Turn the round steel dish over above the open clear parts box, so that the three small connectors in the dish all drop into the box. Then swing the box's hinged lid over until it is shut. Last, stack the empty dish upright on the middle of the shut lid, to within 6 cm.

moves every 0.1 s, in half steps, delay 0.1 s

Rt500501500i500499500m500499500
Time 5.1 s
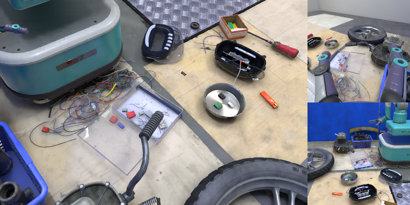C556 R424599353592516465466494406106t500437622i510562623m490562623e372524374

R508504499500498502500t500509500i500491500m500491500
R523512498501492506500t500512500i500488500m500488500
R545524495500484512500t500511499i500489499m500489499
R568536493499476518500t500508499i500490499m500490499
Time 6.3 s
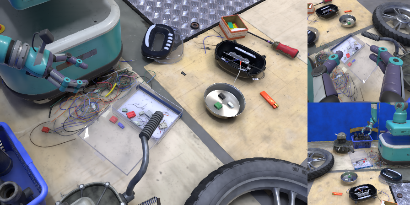C556 R465620352585552507515488402048t500463622i510526623m490526623e414525355

R601544517489476527500t500511500i500495500m500495500
R600544521489478527500t500512500i500496500m500496500
R599542525487480526500t500504500i500499500m500499500
R599540527486480526500t500508498i500491498m500491498
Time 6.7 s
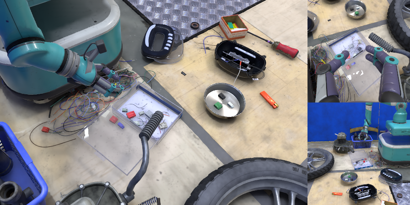C556 R485630355572568517534487407029t500476622i510519623m490519623e438526357

R598538531482480525500t500504500i500499500m500499500
R597538537480482523500t500509498i500494499m500494499
R597536541478484523500t500517494i500489496m500489496
R596536544476486522500t500500501i500502501m500502501
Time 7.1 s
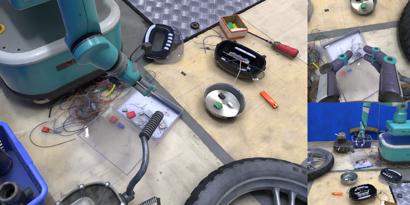C556 R505638362556581516549483414017t500483621i510514622m490514622e460529366

R593534550474486520500
R590532554473486518500t500492503i500508502m500508502
R590530558471488515500
R587530563467490513500
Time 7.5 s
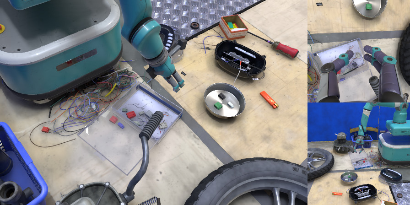C556 R524645371542590506560477424020t500482622i510517623m490517623e478533381

R581526562466490510500
R569522560470490509500
R559518557473492506500
R561518561467492503500
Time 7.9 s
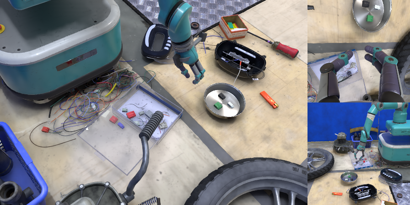C556 R539651383535593489568467434022t500482622i510518623m490518623e489539399

R564516567464492500500
R553512562468494497500
R533508544478496496500
R518504523488496498500
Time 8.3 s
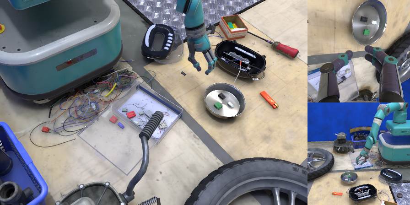C556 R550654395535589470571454446022t500482622i510518623m490518623e494548416

R507502509
R502500502498500500500
R500500500
hold
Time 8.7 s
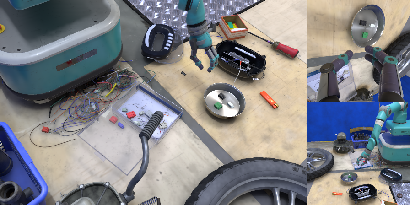C556 R552654397536587467571452449022t500482622i510518623m490518623e494550419

hold
R500508500e500508500
R500522500e500522500
R500538500e500538500
R500544500e500544500
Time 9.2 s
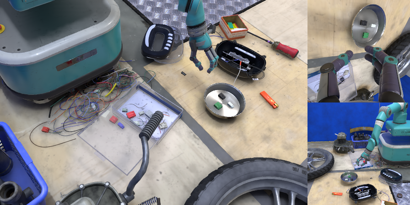C556 R552656397536587467571451449022t500482622i510518623m490518623e494552419

R500540500e500540500
R500526500e500526500
hold
hold
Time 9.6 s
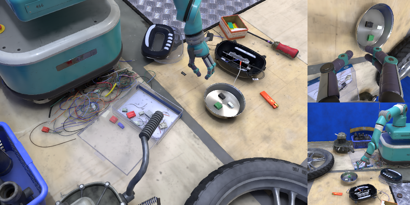C556 R552664397536587467571452449022t500482622i510518623m490518623e494560419

hold
R505510497500498498500
R509522493501498496500
R516540489501496494500
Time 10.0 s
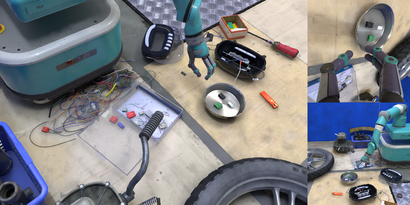C556 R552664397536587467571451449022t500482622i510518623m490518623e494561419

R523554484501494492500
R525558484501494492500
R523552486501496494500
R518540489501498496500
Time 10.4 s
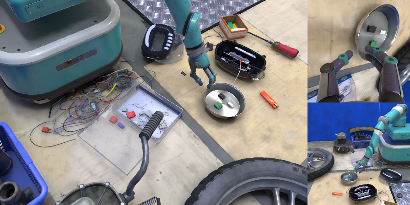C556 R556674394541586469570449451022t500482622i510518623m490518623e491574417

R512532492
R507520497
R504512499
hold
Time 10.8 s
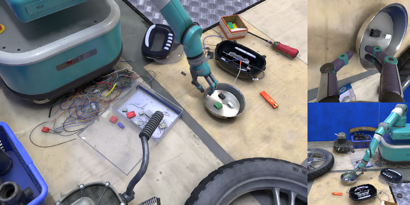C556 R558681393542585470570448451022t500482622i510518623m490518623e487587417

hold
hold
hold
Rt500505500i500495500m500495500
hold
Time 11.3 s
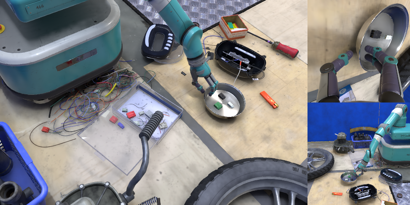C556 R559681393543585470570448451022t500482622i510518623m490518623e486589417

hold
Rt500505500i500495500m500495500
Ri500495500m500495500
Rt500505500i500495500m500495500
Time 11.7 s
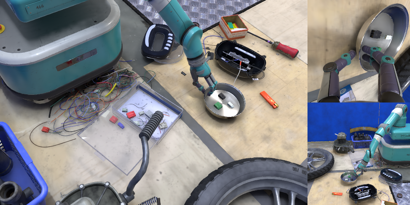C556 R559681393543585470570448451010t500488622i510512623m490512623e486589417

Rt500505500i500495500m500495500
Rt500505500i500495500m500495500
Rt500505500i500495500m500495500
Rt500504498i500496498m500496498
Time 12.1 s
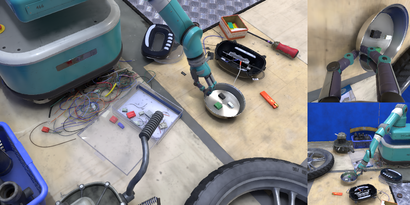C556 R559681393543585470570448451000t500493623i510508624m490507624e486589417

Rt500515492i500488494m500489494
Rt500523484i500481489m500482489
Rt500525482i500479487m500480488
R504494501500502498500t500525483i500478488m500479489
R508486501498506498500t500524484i500478488
R512474502497512495500m500479488
R514462500493518493500
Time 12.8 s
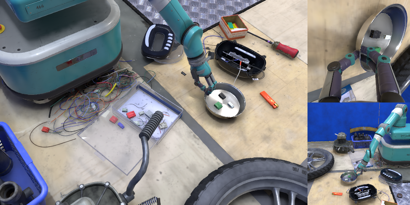C556 R559680393543585469569447450000t500495621i510506623m490506623e486588417

R516450501491522492500
R509438495489526492500
R494428489489530494500
R472426485490532500500t500522485i500476485m500476485
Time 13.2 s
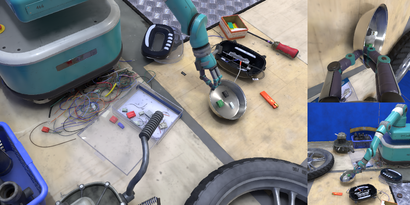C556 R561671392541581458558441444000t500496620i510508624m490508624e490580420

R444430481493532507500
R422438481499528516500
R408448482506522523500
R401460487511514530500t500521486
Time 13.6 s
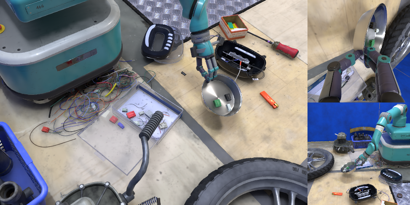C556 R551657389528580448548441435000t500496620i510507624m490507624e494560421

R396468491512506535500
R395472497514498539500
R397474497515490541500
R403478498517484541500
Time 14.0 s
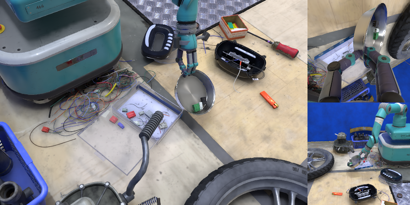C556 R531650387507589454556459428000t500496620i510507624m490507624e493543417

R409480497517480541500
R417482496515476541500t500521487m500475484
R425482489515472541500
R430482484515468541500
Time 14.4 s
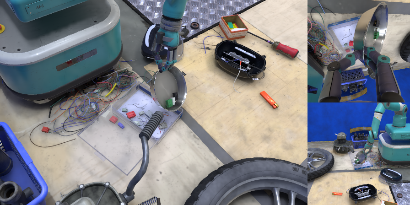C556 R512646387487593465573485434000t500496620i510507624m490507624e490534413

R437482479515466541500
R444484481514466539500
R453488480512466538500
R461490481510466538500t500520488
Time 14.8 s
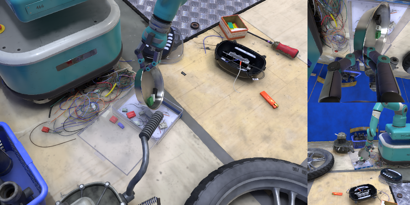C556 R498643384470590470587513452000t500496620i510507623m490507624e488532408

R469492481506468537500
R474492484504470535500
R480492485502470535500
R484492487499472532500
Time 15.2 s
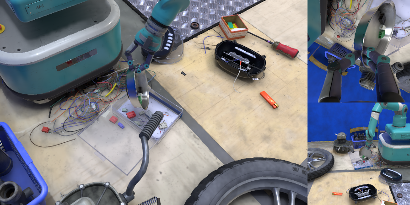C556 R491641380454583467589539474000t500496620i510506623m490507624e489535407

R488494488497472532500
R491496490495474532500
R495496491491476531500
R499494494489476531500
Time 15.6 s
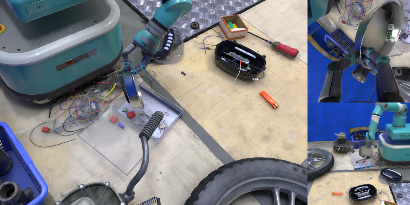C556 R488639378444571456581558491000t500495621i510506623m490507623e491541409

R503494496487476530500
R504496499485476530500
R506496499483476528500i500479488
R508496501481476527500
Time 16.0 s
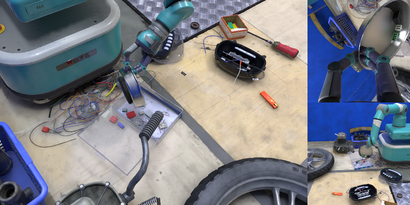C556 R488638376439554442567574498000t500495621i510505622m490506623e493549414

R510496502481476527500
R512498504480476525500
R511498506478476525500
R513496508478476523500
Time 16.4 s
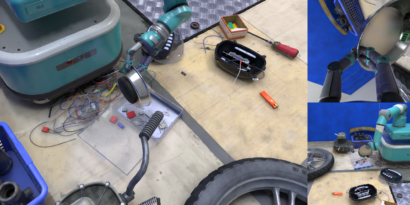C556 R490637376442534426552585498000t500495621i510505622m490506623e494559421

R513496508478476523500t500523485
R514498511476476522500
R514500513476476522500
R514498514476474522500
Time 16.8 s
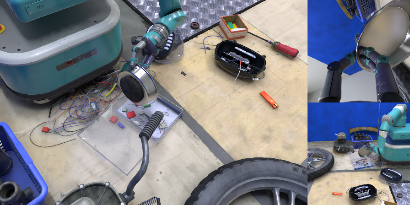C556 R493636378452513413538592492000t500494622i510505622m490506623e493569427

R513498516478474523500
R515498519478474523500
R517494517478476523500
R520486513476478522500
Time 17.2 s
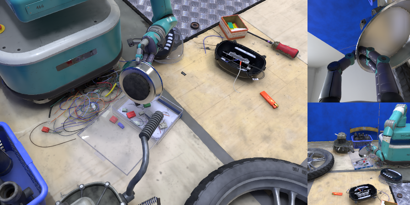C556 R497636381467492406525595483000t500494622i510505622m490506623e490579432

R521476508476480522500
R520476503481484519500
R514480500486488514500
R510486500491494507500
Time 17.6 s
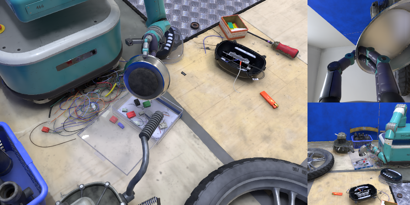C556 R501632383483474405513595472000t500494622i510505622m490505622e488584434

hold
Ri500480489m500478486
R498500500498498502500
hold
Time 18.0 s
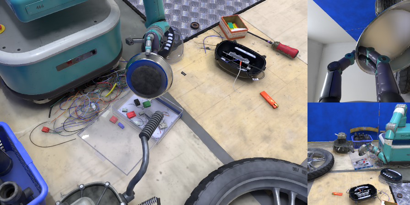C556 R503630383487471405511594469000t500494622i510505622m490505622e488584434

R500498500498500500500
hold
hold
R502500500505504495500
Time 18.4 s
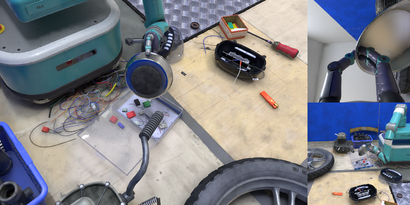C556 R502630383487470405511594469000t500494622i510505622m490505622e488585434

R508502501512506488500
R516504503522512477500
R524508504532516469500
R532510505539518464500
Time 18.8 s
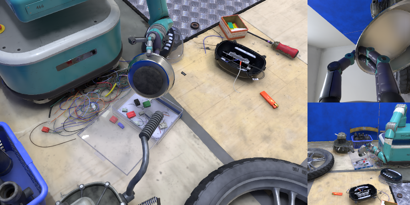C556 R504631383481479404518595476000t500494622i510505622m490505622e489582435

R534512506543520463500
R537514506543520461500
R539516507543518461500
R541516507543518461500
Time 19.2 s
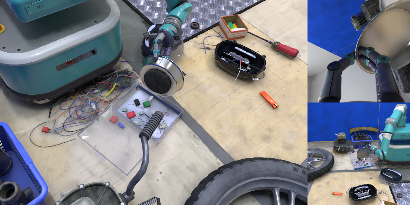C556 R510634384466513407541591498000t500494622i510505622m490505622e492572433

R541516507543518461500
R545518508541518458500t500525484i500481490m500478487
R548520506538518456500
R552520507536518453500
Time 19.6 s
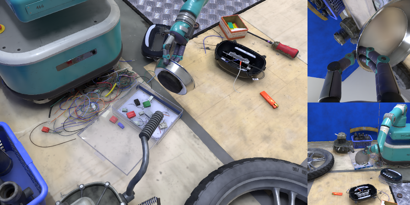C556 R519639386464549421566573516000t500494622i510505622m490505622e494563429

R554518507534520453500
R556518507530520452500
R558518506527522450500
R560518506521524447500t500523485i500480489m500476485
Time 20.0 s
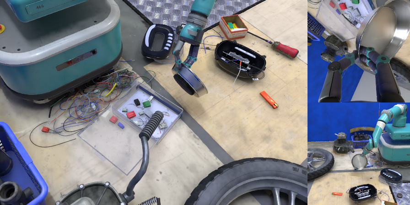C556 R530644387475576440588543518000t500495622i510505623m490506623e494557423

R564516507515528446500
R564518507511530447500
R562518506509530447500
R560520506507530446500
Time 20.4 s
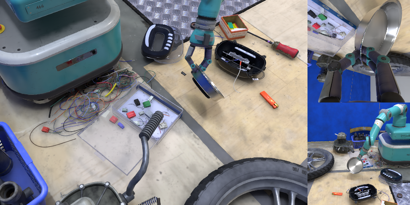C556 R543648388495587451600507503000t500495621i510506623m490507623e494557420

R558522508505530446500
R556526507507532446500
R552528507509532447500i500478487m500475484
R548534506511532449500
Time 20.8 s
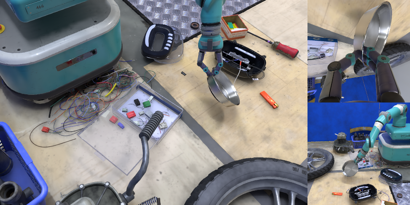C556 R555653389518587454594471480000t500496621i510507624m490507624e494563420

R541544507515530450500t500521487
R525564508520528455500
R508580512525524462500
R490580511522512477500
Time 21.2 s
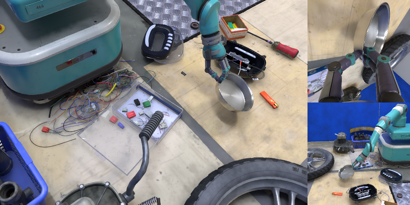C556 R564662390536582456572446458000t500496621i510507624m490507624e492574420

R480568509516500490500
R481552505510492500500
R486538502506490501500
R490530498502490500500
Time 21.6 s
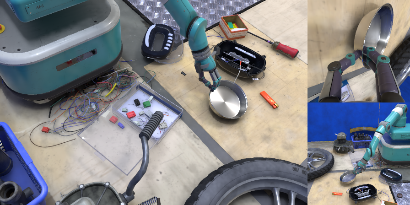C556 R561675392543584465566445448000t500496621i510507624m490507623e488584418

R490526498502490500500
R492520499502492502500
R494512497502494502500
R498506498500496500500
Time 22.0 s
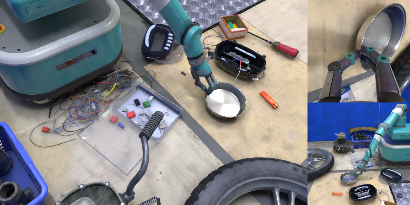C556 R559681392544584470569447452000t500495621i510506623m490506623e486588417

hold
hold
hold
R500498500
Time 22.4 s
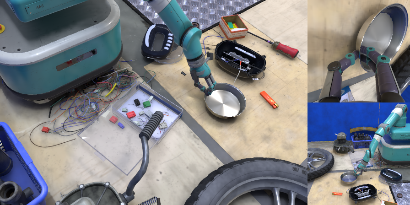C556 R559681392544584470570447453000t500495621i510506623m490505622e486589416

hold
hold
Ri500478486
R500502500t500520488i500479488m500479487
Rt500509495i500490495m500490495
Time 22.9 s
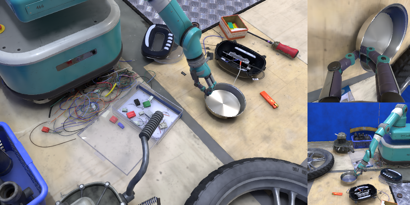C556 R559681392544585470570447453000t500495621i510506623m490505622e486588416

Rt500499500i500501500m500501500
Rt500498500i500502500m500502500
Rt500498500i500503500m500503500
Rt500497500i500503500m500503500
Rt500493500i500507500m500507500
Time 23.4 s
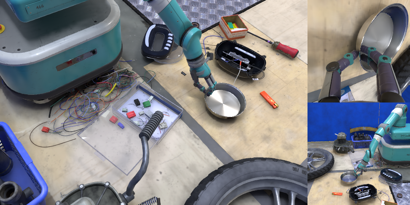C556 R559682392544585470570447453003t500492622i510509624m490509623e486589416

Rt500493500
Ri500504499m500504500
hold
hold
R500494502
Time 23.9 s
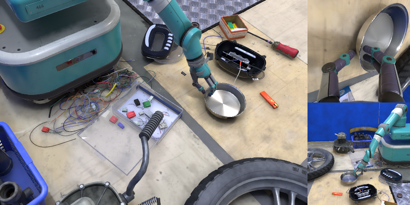C556 R559682392544584470570447453015t500485622i510515623m490514623e486589416

R497488504502502502500
R491472507501502504500
R484454510501502506500
R470444507501500508500
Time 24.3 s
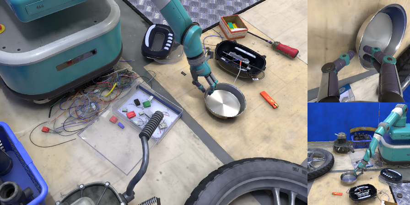C556 R558679393543585470570448452016t500485622i510515623m490514623e488583416

R453444502500500512500
R432454495500502514500
R413464487497504516500
R398476479497504516500
